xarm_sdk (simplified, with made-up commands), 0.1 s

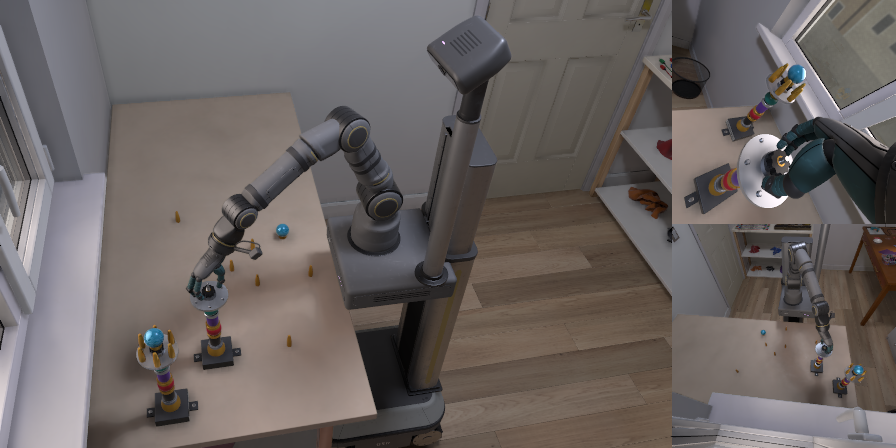R 517 204 274, -2 -2 -100, 90 44 -2, 38, tips 12 14 104, 20 65 105, 6 65 105. Base. Camera 467 1190 1453, -17 -69 -70, -98 19 5
arm.set_servo_cartesian([517.5, 204.2, 274.1, -178.8, 0.6, 116.2])
arm.set_gripper_position(402)
arm.move_thumb(12.1, 14.0, 104.3)
arm.move_index(19.9, 64.9, 105.1)
arm.move_middle(5.6, 64.6, 104.9)
base.move(0.0, 0.0, 0.0)

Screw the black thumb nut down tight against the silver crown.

arm.set_servo_cartesian([520.4, 204.5, 276.5, -179.7, 0.0, 150.7])
arm.set_gripper_position(404)
arm.move_thumb(11.5, 14.2, 104.2)
arm.move_index(19.8, 65.0, 105.0)
arm.move_middle(5.5, 64.7, 104.9)
